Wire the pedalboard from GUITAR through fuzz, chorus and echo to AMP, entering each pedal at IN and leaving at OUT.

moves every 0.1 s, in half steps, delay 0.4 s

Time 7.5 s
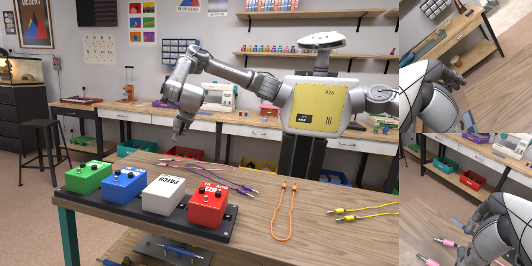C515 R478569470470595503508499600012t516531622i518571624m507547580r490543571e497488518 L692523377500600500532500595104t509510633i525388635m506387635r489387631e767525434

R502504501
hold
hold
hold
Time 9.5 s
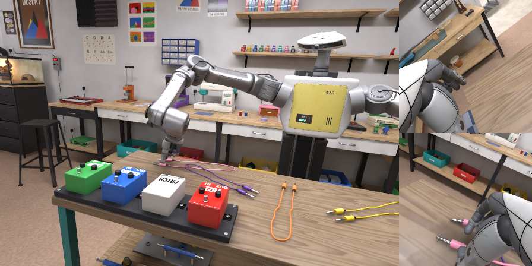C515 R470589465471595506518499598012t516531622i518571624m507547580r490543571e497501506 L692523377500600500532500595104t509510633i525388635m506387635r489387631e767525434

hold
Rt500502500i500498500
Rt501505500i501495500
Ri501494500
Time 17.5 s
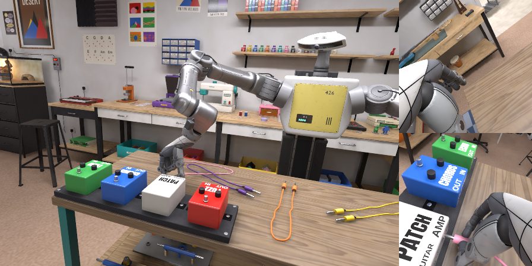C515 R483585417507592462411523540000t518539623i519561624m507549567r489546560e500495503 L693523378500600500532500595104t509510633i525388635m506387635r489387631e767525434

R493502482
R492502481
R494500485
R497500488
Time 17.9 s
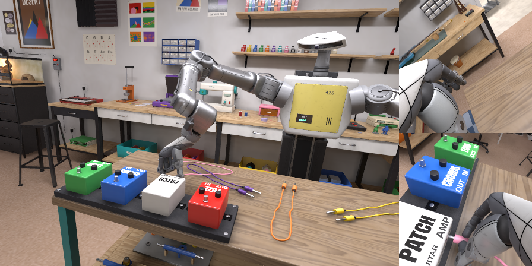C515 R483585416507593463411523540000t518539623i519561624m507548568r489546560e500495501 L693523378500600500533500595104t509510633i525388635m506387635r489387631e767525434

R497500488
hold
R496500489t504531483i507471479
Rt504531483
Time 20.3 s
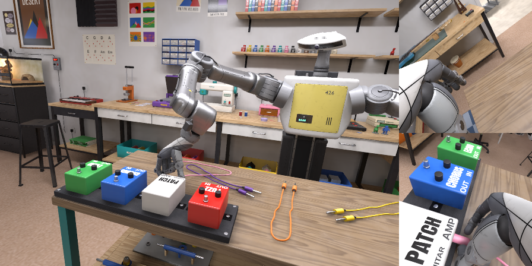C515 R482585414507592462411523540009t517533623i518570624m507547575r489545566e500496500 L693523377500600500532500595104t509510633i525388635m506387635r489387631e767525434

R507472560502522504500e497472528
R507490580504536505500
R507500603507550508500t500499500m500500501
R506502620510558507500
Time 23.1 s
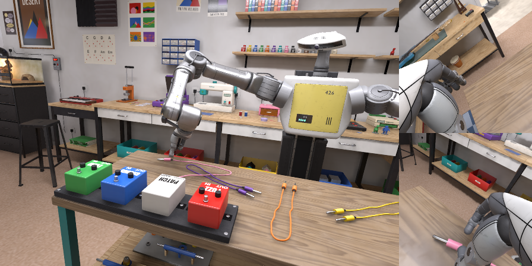C515 R474588480469595499498500600011t516531622i518571624m506547580r490544571e494494522 L692523377500600500532500595104t509510633i525388635m506387635r489387631e767525434

R502506501
hold
Rt500501500i500498500
Rt500504500i500495500
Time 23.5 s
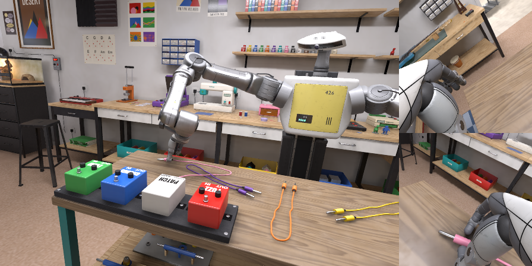C515 R472593480469595499498500600011t516531622i518571624m506547580r490544571e494496520 L692523377500600500532500595104t509510633i525388635m506387635r489387631e767525434

Ri500495500
Rt501504500i501495500
Rt501505500i501495500
Ri501495500
Rt501504500i500494500
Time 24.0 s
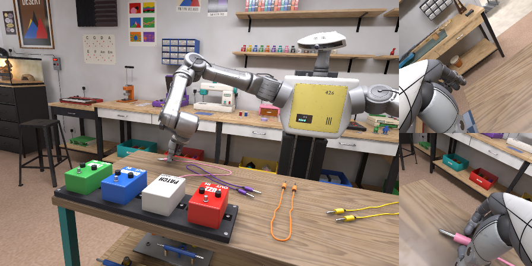C515 R472593480469595499498500600009t517532622i518569624m506547580r490544571e494497520 L693523377500600500532500595104t509510633i525388635m506387635r489387631e767525434

Rt500505498i500494497
Rt502516493i503484490m500500497r500500498
Rt503527487i506475482r500500497
Rt504530484i506474481m500500496r500500497
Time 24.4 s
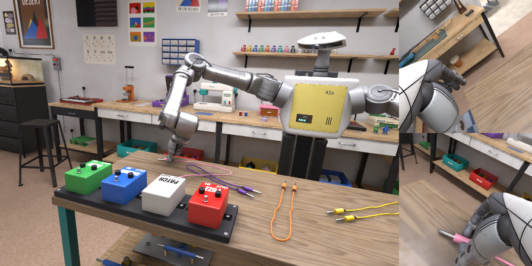C515 R472593480469595499498500600001t518537622i519563624m507546580r490544571e494497520 L693523377500600500532500595104t509510633i525388635m506387635r489387631e767525434

Rt503530484i505473481m500500497r499500497
Rt504530484m500500497r499500497
Rt503526488i505477485m500500497r500500497
Rt502520491i503481489m500500497r500501497
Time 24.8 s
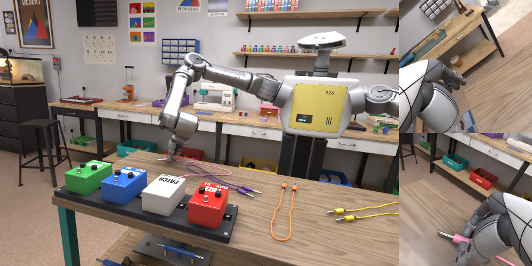C515 R472593480469595499498500600000t518538622i520561623m507547578r490544569e494497520 L692523377500600500532500595104t509510633i525388635m506387635r489387631e767525434

Rt501515494i502486493m500500497r500501497
Rt501514494i502487493m500500497r500501497
Rt501514494m500500497r500501497
Rt501515494m500501497
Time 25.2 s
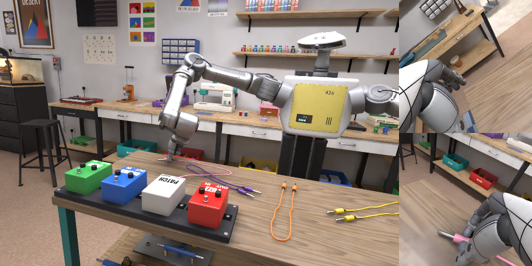C515 R472593480469595499498500600000t518539622i519561623m507547574r489544565e494497520 L692523377500600500532500595104t509510633i525388635m506387635r489387631e767525434

Rt501515494r500501499
R502498501t501515494m500502499
R502490501t501515494
R500474500t501515494
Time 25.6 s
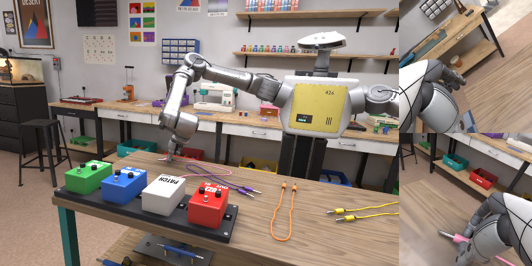C515 R472593480469595499498500600000t518539622i519561623m507547570r489545561e494497520 L693523377500600500532500595104t509510633i525388635m506387635r489387631e767525434

R498446499500498500500t501515494
R492430497498492499500t501515494e506462522
R479440484496480499500t501516493i503486493e505466519
R463462469493466500500t502519491i504483491
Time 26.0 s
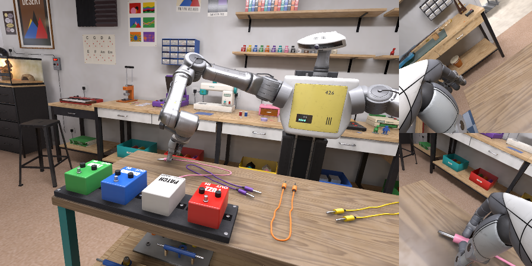C515 R472592480469595499498500600000t518539622i519561623m507549568r489546560e494496521 L692523377500600500532500595104t509510633i525388635m506387635r489387631e767525434

R444484455491450498500t502521490i503482489
R431496445488436499500t503524488i505479487
R423500439487430497500t503526486i505476485
R423500436486428495500t503529484i506474482
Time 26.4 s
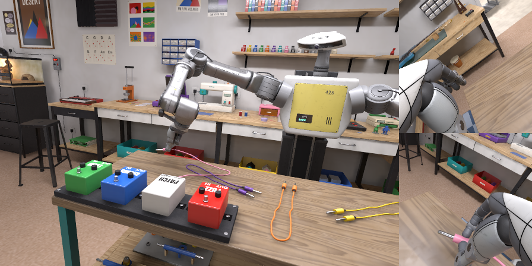C515 R470580478470595495491502600000t518539622i520561623m507549568r489546560e495490525 L693523378500600500532500595104t509510633i525388635m506387635r489387631e767524434

R423500436488428493500t503530483i506473481
R423502436489430492500t504530483
R428502443490436493500t504530483
R439504448492446494500t504530483
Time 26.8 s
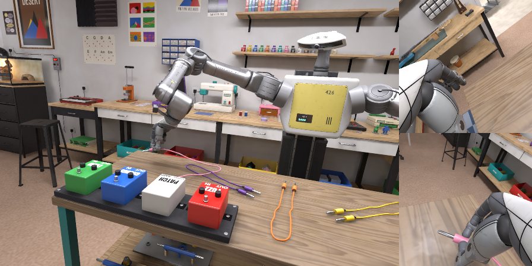C515 R457578466479595477451510587000t518539622i519561623m507549568r489546560e495489529 L692523377500600500532500595104t509510633i525388635m506387635r489387631e767525434

R455520453492462497500t504530483
R470534457494478498500t504530483
R481534468t504530483e502522458
R492526481t504530483
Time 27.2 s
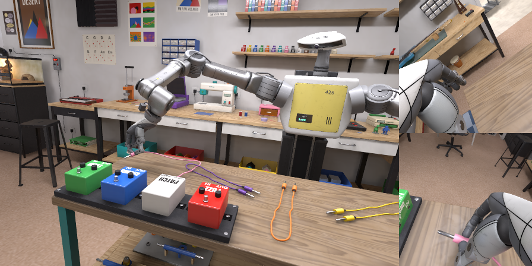C515 R442578452500594466417519552000t518539622i519561623m507549568r489546560e494493530 L692523377500600500532500595104t509510633i525388635m506387635r489387631e767525434

R499514492t504530483
R503506500499500502500t503525487i505478486m500500499r500501499
Rt502520490i503482490m500501498r500501498
R502500501t501515493i502488494
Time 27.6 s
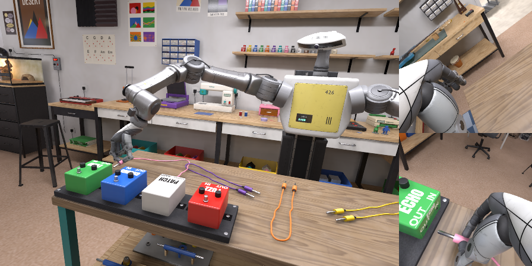C515 R434584443510593464409523535000t518539622i519561623m507549568r489546560e493499523 L692523377500600500532500595104t509510633i525388635m506387635r489387631e767525434

Rt501515493
Rt501515494m500499501r500500501
Rt501515493
Rt501515493
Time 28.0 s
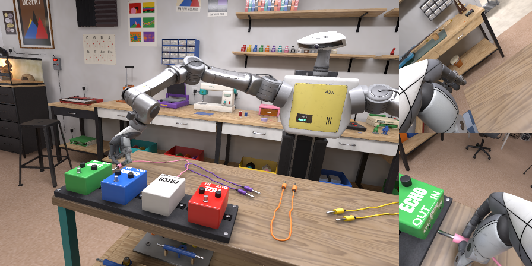C515 R434585442509593464409523535000t518539622i519561623m507549567r489547559e493500521 L692523378500600500532500595104t509510633i525388635m506387635r489387631e767524434

Rt501515493m500500501
Rt501515493
R501500498t501515493
R500498497499500502500t501515493
R499498494497500500500t501515493
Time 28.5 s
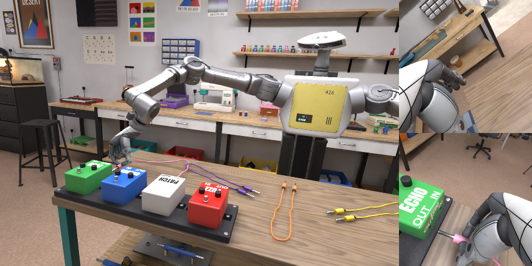C515 R434585441509593464409523535000t518539622i519561624m507549567r489547560e493500521 L692523377500600500532500595104t509510633i525388635m506387635r489387631e767525434

R498498496497500500500t501515493
R498500496t501515493
R499500494499500502500t501515493
R499500494t501515493
R498500493t501515493
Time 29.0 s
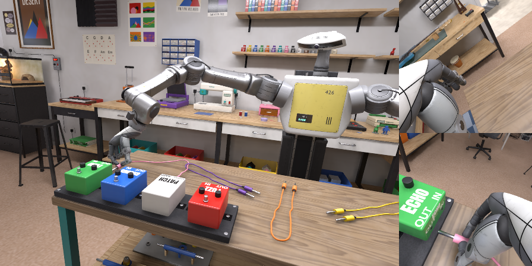C515 R434585441509592463409523535000t518539622i519561624m507549567r489547560e493500521 L692523377500600500532500595104t509510633i525388635m506387635r489387631e767525434

R499500492t501515493
R499500492t501515493
R499500492t501515493
R499500492t501515493
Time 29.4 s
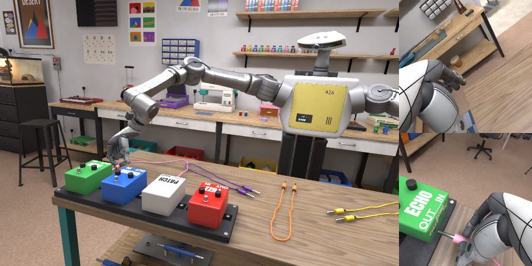C515 R433585439508592462409523535000t518539622i519561624m507549567r489547560e493501520 L692523377500600500532500595104t509510633i525388635m506387635r489387631e767525434

R497498490t501515493
R499498492t501515493
R499500492t500515493
R499500492t500515493
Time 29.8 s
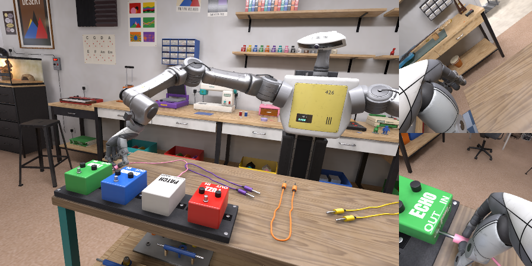C515 R432585437509592462409523535000t518539622i519561624m507549567r489547560e494502517 L692523377500600500532500595104t509510633i525388635m506387635r489387631e767525434

R498500489t501517492i503486493
R498500489t501520490i503484491
R497500488t502523489i504481489
R498500486t502525487i502478487
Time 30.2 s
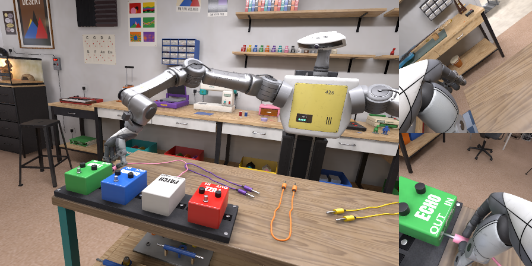C515 R431585435508592462409522535000t518539622i519561624m507549567r489547560e494503515 L692523377500600500532500595104t509510633i525388635m506387635r489387631e767525434

R498498486t503528485i502476485
R497500488t503531483i505473482
R498500486t503531483
R498500483t503531483
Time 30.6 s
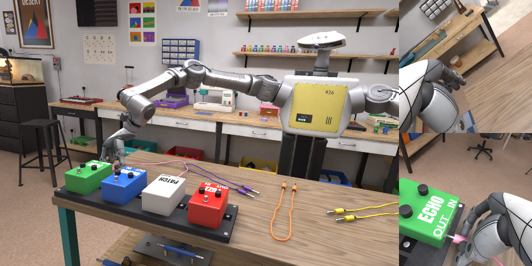C515 R431585434508592462409523535000t518539622i523561624m507549568r489547560e494504513 L692523378500600500533500595104t509510633i525388635m506387635r489387631e767525434

R495498481t503531482
R496498482t503531482
R498498486t503531482
R499498492t503531482
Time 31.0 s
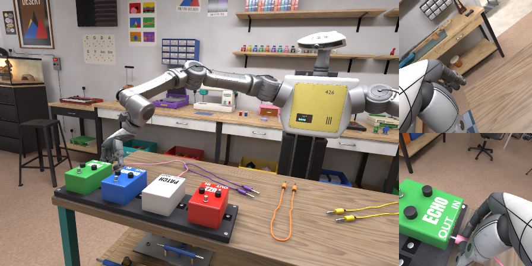C515 R430585432508592463409522535000t518539622i519561624m507549568r489547560e495505511 L693523378500600500533500595104t509510633i525388635m506387635r489387631e767525434

Rt503531482
Rt503531482
Rt503531482
Rt503531482
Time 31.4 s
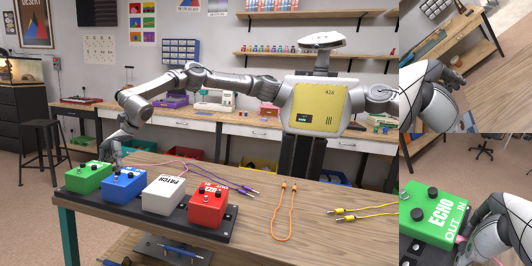C515 R430585430508592463409522535000t518539622i519561624m507549568r489547560e495507509 L693523377500600500532500595104t509510633i525388635m506387635r489387631e767525434

Rt503531482
R501498498t503531482
R503498502t503530483i505475483
R504498505t501515493i502487493
Rt500499500i500499500
Ri500501500
Rt500499500
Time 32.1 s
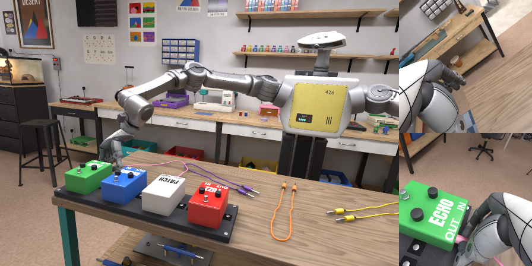C515 R430585430508592462409522535000t518539622i519561624m507549568r489547560e495507509 L692523377500600500532500595104t509510633i525388635m506387635r489387631e767525434

Rt500499500i500501500
Rt500498500i500501500
Rt499495500i499506500m500500501r500499501
Ri499507499m500499506r500498505
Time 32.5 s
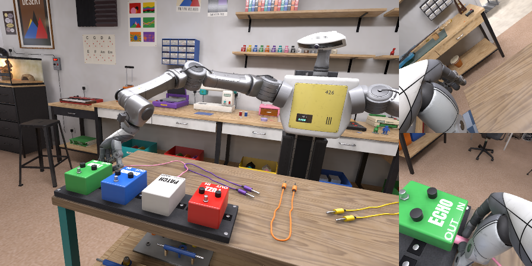C515 R430585430508592462409522535001t518538623i519563624m507549568r489547560e495506510 L693523377500600500532500595104t509510633i525388635m506387635r489387631e767524434

Ri499504500m500498508r500499505
Rt500499500i500501500m500498508r500499506
R502494501i500499500m500500506r500499506
R502484501m500500502
R509470504499498502500m500500502r500499504
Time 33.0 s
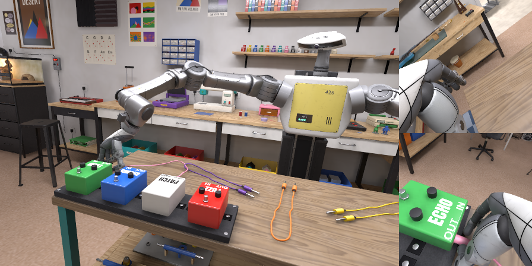C515 R430585430508592462409522535009t517533623i518569624m507548572r489546563e495506510 L692523377500600500532500595104t509510633i525388635m506387635r489387631e767525434

R520458513499496502500m500500502r500499502
R541462516499488502500t500498500i500502500
R567480511500480503500
R593496503504472505500
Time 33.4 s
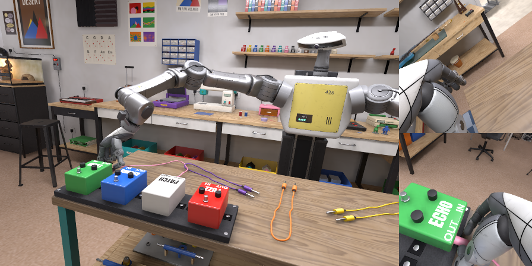C515 R430583430508592462409522534008t517533623i518569624m507547578r489544570e495505511 L692523377500600500532500595104t509510633i525388635m506387635r489387631e767524434

R616500500504464505500
R630500498502458507500e504466538
R634500499502458507500e504470531
R636502500502458507500e503478525
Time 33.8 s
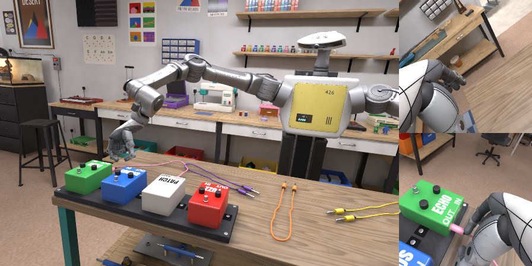C515 R440577432510592463405520524011t516531623i518570624m507547580r489544571e494497519 L692523378500600500532500595104t509510633i525388635m506387635r489387631e767524434

R633502501501458506500e504482518
R634502499500458507500
R634502499500458507500
R636502500498458506500
